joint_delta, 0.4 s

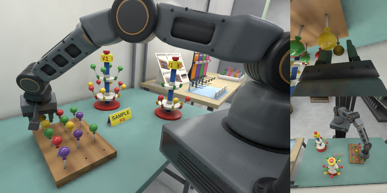R joints -49 72 53 -27 38 64, 536 470 76, 43 7 -90, -9 100 3, 44. Torso joints 536. Base. Camera -72 400 365, 81 -49 -34, -49 -87 7

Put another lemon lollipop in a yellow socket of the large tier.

R500500500500500500480 B500500500
